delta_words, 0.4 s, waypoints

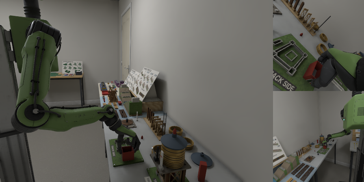R -27 473 636, 6 97 -23, 96 1 29, 52, tips 15 11 125, 24 77 125, 6 77 125, -10 43 55. Base. Camera 524, 1 26 97, 100 -3 0

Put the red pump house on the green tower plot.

R down 3 close 15t500503500i500499500m500499500r500500500 B500500500
